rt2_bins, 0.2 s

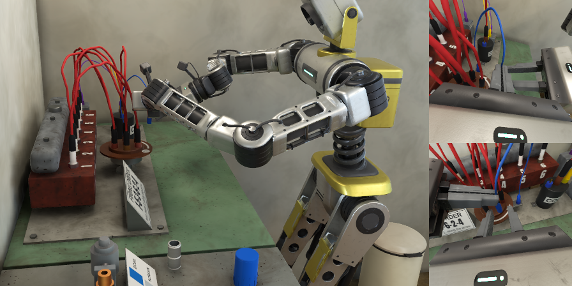R 519 -111 176, 85 -4 -53, -2 -100 5, 30. L 542 -100 202, 6 -91 -41, -100 -7 0, 2. Base. Camera 571 1270 608, -15 -92 -35, -99 14 4

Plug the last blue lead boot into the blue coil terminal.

0 138 128 122 128 128 128 185 128 128 128 128 128 128 255 128 128 128
